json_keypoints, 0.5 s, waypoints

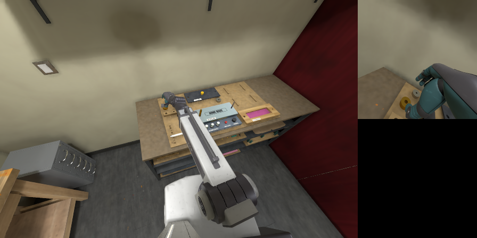R 693 211 1005, 29 28 -91, 91 20 35, 60, tips 15 11 122, 21 87 123, 4 83 123, -12 84 120, -28 87 105. Base. Camera 28 165 1658, 60 -6 -80, -9 -100 0
{"arm": {"points": [658.6, 177.4, 1115.2, 656.8, 203.4, 991.5, 729.6, 219.4, 1019.4], "thumb": [15.4, 10.6, 122.4], "index": [21.3, 87.2, 122.8], "middle": [3.7, 83.1, 123.1], "ring": [-12.2, 83.7, 119.8], "little": [-27.8, 87.2, 104.8]}, "base": [0.0, 0.0, 0.000]}

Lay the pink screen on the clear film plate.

{"arm": {"points": [690.1, 59.3, 1115.9, 686.3, 80.3, 992.3, 753.9, 95.5, 1014.1], "thumb": [15.0, 12.2, 122.0], "index": [21.3, 82.8, 123.1], "middle": [3.7, 80.8, 123.0], "ring": [-12.2, 82.7, 119.8], "little": [-27.8, 85.5, 105.3]}, "base": [-0.1, 0.4, 0.000]}
